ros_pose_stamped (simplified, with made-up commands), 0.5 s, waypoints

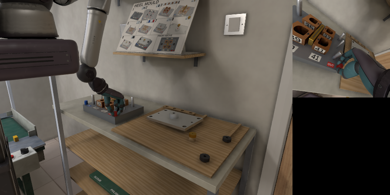R 368 188 57, 5 -2 -100, 100 2 5, 8, tips 15 34 124, 24 56 124, 6 58 125, -10 43 56, -22 41 51. Base. Camera -9 -557 380, 58 76 -29, 80 -60 -1
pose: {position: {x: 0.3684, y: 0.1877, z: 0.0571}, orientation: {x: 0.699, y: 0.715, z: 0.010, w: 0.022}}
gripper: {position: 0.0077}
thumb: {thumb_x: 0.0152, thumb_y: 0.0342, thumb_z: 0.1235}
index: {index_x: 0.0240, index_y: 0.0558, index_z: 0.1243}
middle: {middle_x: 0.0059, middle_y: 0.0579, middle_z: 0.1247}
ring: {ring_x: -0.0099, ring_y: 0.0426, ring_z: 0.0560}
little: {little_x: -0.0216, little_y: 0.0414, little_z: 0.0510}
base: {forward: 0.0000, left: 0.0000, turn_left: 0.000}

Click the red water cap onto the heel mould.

pose: {position: {x: 0.3685, y: 0.1881, z: 0.0604}, orientation: {x: 0.698, y: 0.715, z: 0.009, w: 0.021}}
gripper: {position: 0.0100}
thumb: {thumb_x: 0.0153, thumb_y: 0.0318, thumb_z: 0.1237}
index: {index_x: 0.0243, index_y: 0.0585, index_z: 0.1246}
middle: {middle_x: 0.0060, middle_y: 0.0605, middle_z: 0.1253}
ring: {ring_x: -0.0100, ring_y: 0.0429, ring_z: 0.0558}
little: {little_x: -0.0212, little_y: 0.0414, little_z: 0.0510}
base: {forward: 0.0000, left: -0.0001, turn_left: 0.000}
